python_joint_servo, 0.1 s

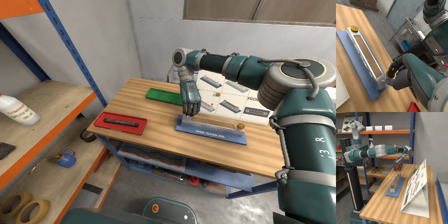R joints 103 10 -106 69 125 -114 -149, 501 -13 134, 0 0 -100, -88 -48 0, 21, tips 16 30 124, 22 67 125, 4 66 125, -13 61 122, -27 63 109. Torso joints 601. Base. Camera 131 16 520, 65 14 -75, 21 -98 0
arm.servo_j([1.794, 0.170, -1.855, 1.212, 2.178, -1.995, -2.604])
arm.gripper.move(0.021)
arm.move_thumb(0.016, 0.030, 0.124)
arm.move_index(0.022, 0.067, 0.125)
arm.move_middle(0.004, 0.066, 0.125)
arm.move_ring(-0.013, 0.061, 0.122)
arm.move_little(-0.027, 0.063, 0.109)
torso.move(0.601)
base.move(0.000, 0.000, 0.000)

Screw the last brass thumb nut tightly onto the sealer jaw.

arm.servo_j([1.823, 0.108, -1.897, 1.177, 2.132, -2.010, -2.764])
arm.gripper.move(0.007)
arm.move_thumb(0.017, 0.047, 0.119)
arm.move_index(0.020, 0.056, 0.122)
arm.move_middle(0.004, 0.060, 0.123)
torso.move(0.600)
base.move(0.000, 0.000, -0.001)
